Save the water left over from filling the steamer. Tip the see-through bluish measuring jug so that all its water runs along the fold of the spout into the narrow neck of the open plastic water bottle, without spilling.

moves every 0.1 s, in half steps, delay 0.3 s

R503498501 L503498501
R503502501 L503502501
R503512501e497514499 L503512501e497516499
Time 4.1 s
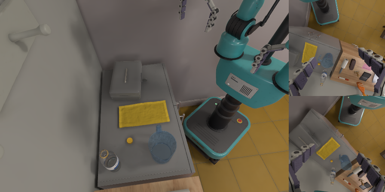C554 R544588398500600500565500424116e633536457 L585586319501600500565500424116e674536378

R503528501e497532499 L503528501e497532499
R503544501e497546499 L503544501e497548499
R503558501e500552500 L503556501e500552500
R503558501e500552500 L503558501e500552500
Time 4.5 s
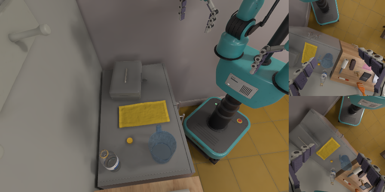C554 R545590398500600500565500424116e633539457 L585589319501600500565500424116e674538378

R503554501e499552498 L503554501e499552498
R503550501e497552499 L503552501e497552499
R503548501e497552499 L501548502e497552499
R503548501e497552499 L501548502e497552499
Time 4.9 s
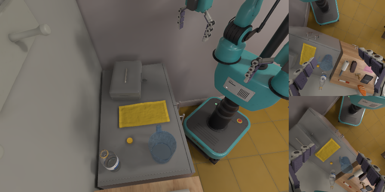C554 R545601398500600500565500424116e633548457 L586599319501600500565500424116e674547378

R503546501e497552499 L501546502e497552499
R503548501e497552499 L503550501e499552498
R503548501e497552499 L503548501e499552498
R501540502e497552497 L503540501e497552499
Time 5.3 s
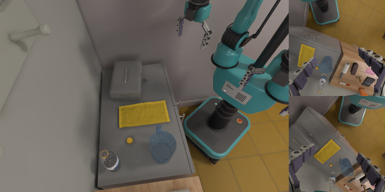C554 R545610398500600500565500424116e633557457 L585608319501600500565500424116e674556378

R501524502e497540497 L503524501e497542497
hold
R503500501
hold
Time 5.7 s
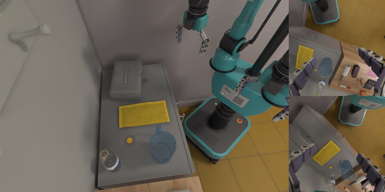C554 R544618398500600500565500424116e633566457 L585616319501600500565500424116e673565378

hold
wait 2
R499504498499504496460 L491500499499502503500
R494510494497510492460 L478504497498504505500
R487518488495518485460 L455510492495506510500
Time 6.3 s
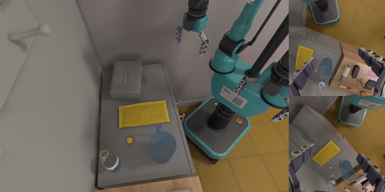C554 R545618398500600500565500424116e633566457 L585616319501600500565500424116e673566378

R481524481492522482460 L439514489495506515500
R478530478490528476476 L423518487493508517500
R474536475489530474500 L416520485492508520500
R472540474488532472500 L409522483492510520500
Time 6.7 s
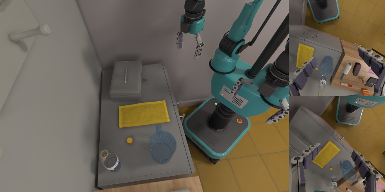C554 R543621396507600497558493419075e629566454 L579618317496600498562501422116e671566376

R471540472488532472500 L406522484490510520500
R471540472488534472500 L403524483490510520500
R470542470490534472500 L403524483491510522500
R470542470490534472500 L403526483493510522500
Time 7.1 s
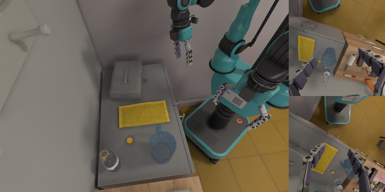C554 R537628391522597488539480410070e619566448 L563622314485599494558504418116e665567373

R470542468488532472500 L400526482493510522500
R470544468488532472500 L400526482492510520500
R470544468488532472500 L400526482490510520500
R470544468488534472500 L400528482491512522500
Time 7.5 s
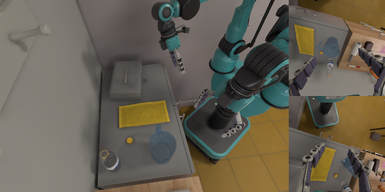C554 R532636386535591476516469406070e608567444 L545627311473596491552507415116e657570369

R470544468488534472500 L400528482491510522500
R470544468488534472500 L402528481491510522500
R470546468488532472500 L402528481493510522500
R470544468488532472500 L402530481493510522500
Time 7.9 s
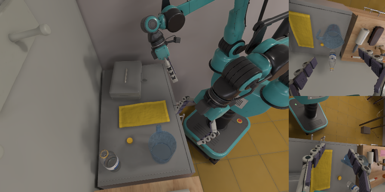C554 R526644380543582462491462408070e597570440 L527633308461591488545508411116e648573365

R472544467488532472500 L405530482493510522500
R472544467490534472500 L407532482490510520500
R472544467490534472500 L409530483490510520500
R472544467488534472500 L412530484490510520500
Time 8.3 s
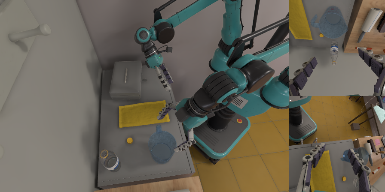C554 R520653374548570447466459415070e586574438 L509639305449585487539509408116e638579361

R474544467488532472500 L414532483491510522500
R476544468488532472500 L418532484493510522500
R477542470488532472500 L423532485493510522500
R477542472489534474500 L427532485492510520500
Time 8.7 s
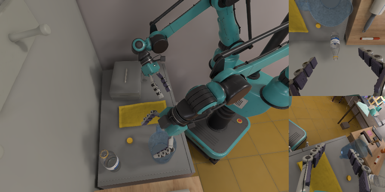C554 R514662367546556432440463429070e576579437 L491646302438577486531508405116e629586357

R479540471491534474500 L430532486490510520500
R482538472490534472500 L434532487490510520500
R482538472490532472500 L438532488493510522500
R484536474488532472500 L445532489493510522500
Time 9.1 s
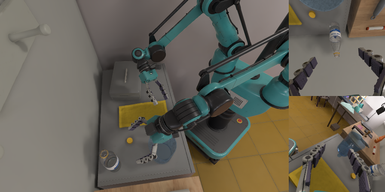C554 R510669363541546421424469443070e569585436 L479651299429569486525506403116e621595354

R487536475488532472500 L452532489493510522500
R490534476488534472500 L459532491490510520500
R492532477489534474500 L466532493492510520500
R493526481491530475500 L473530495492510520500
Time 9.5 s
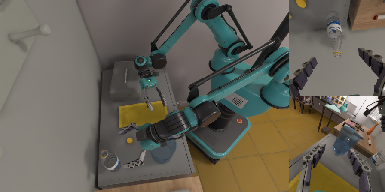C554 R507676358531534411410481461070e562591434 L468658298420559488518505402116e615603351

R497522484492526477500 L482526496493508517500
R500516489493522481500 L490520497494506513500
R504512492495516487500 L496514499497504510500
R503504497497510492500
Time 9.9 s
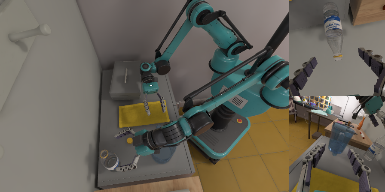C554 R505683354517523404402495482070e558595433 L462665296413548490512501401116e612609349

R503500497 L502500499499502503500
hold
hold
hold
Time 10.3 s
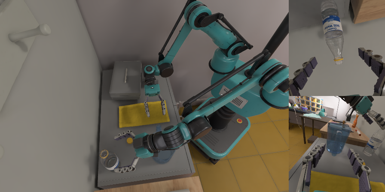C554 R505684354512521403401500488070e557597432 L461666296411546491510500400116e611611348

hold
hold
L504494501
R504494499 L504492501
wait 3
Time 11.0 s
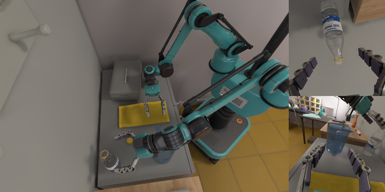C554 R505684353512521403401500488070e557597432 L461666296411546491510500400116e611611348

R505500490 L485496499
R506504475 L465498497
R509512452 L445510494
R509516435 L438524492501500502500
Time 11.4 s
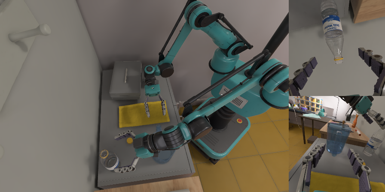C554 R506684353512521403401500488070e558596432 L461666296411546491510500400116e611611348

R514518430 L453548493
R513514434 L473564497
R510508450 L492566501
R507504466 L501558502
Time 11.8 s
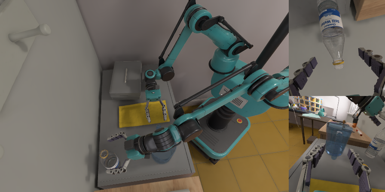C554 R507687343512521403401500488070e557599426 L451670295411546492509500400116e604627346

R505502479 L504542501
R504500488 L504528501
L504514501
hold
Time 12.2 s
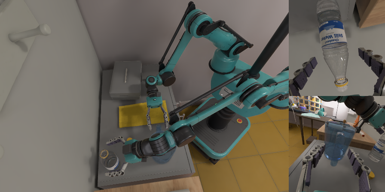C554 R508689335512521403401500488070e557601422 L449682295411545492509500400116e602634345

hold
R502496499500500500460 L504496501500500500460
R502496499500500500460 L504496499500500500460
R502496499500500500460 L504496499500500500460
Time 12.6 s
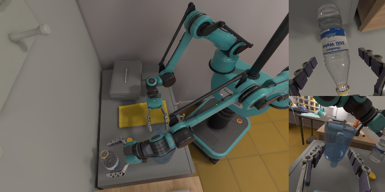C554 R508689335512521403401500488070e557601422 L449684295411545492510500400116e602635345

R504496499500500500460 L502496499500500500460
R502496499500500500460 L503496501500500500472
R503496501500500500471
R503496501
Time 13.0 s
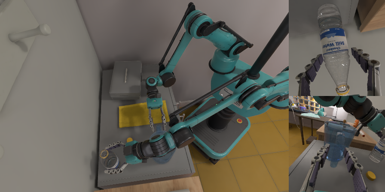C554 R508689335512521403401500488029e557601422 L449684295411545492510500400076e602636345

hold
hold
hold
R502490499504500501500 L504488499
